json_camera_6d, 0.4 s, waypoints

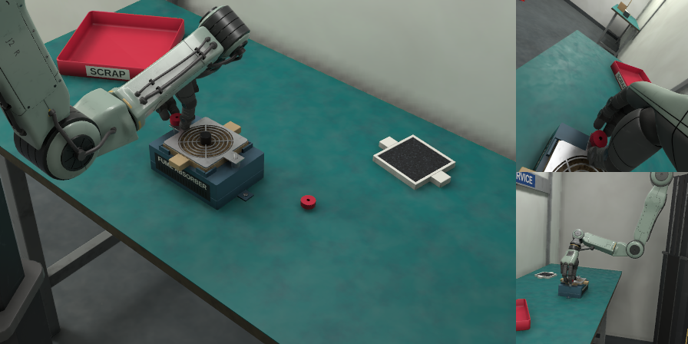R -155 -107 1543, -2 78 63, -65 -49 59, 29, tips 20 33 148, 31 82 149, 8 80 150, -13 52 68. Base. Camera 992, 1 -78 -63
{"arm": {"position": [-0.155, -0.107, 1.543], "rotation": [-0.763, 0.397, -0.510, -0.646, -0.487, 0.587], "gripper": 0.029, "thumb": [0.020, 0.033, 0.148], "index": [0.031, 0.082, 0.149], "middle": [0.008, 0.080, 0.150], "ring": [-0.013, 0.052, 0.068]}, "base": [0.000, 0.000, 0.000]}

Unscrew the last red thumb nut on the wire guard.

{"arm": {"position": [-0.157, -0.107, 1.542], "rotation": [-0.998, 0.036, -0.056, -0.066, -0.632, 0.772], "gripper": 0.030, "thumb": [0.020, 0.031, 0.148], "index": [0.031, 0.081, 0.149], "middle": [0.008, 0.081, 0.150], "ring": [-0.013, 0.049, 0.078]}, "base": [0.000, 0.000, 0.000]}
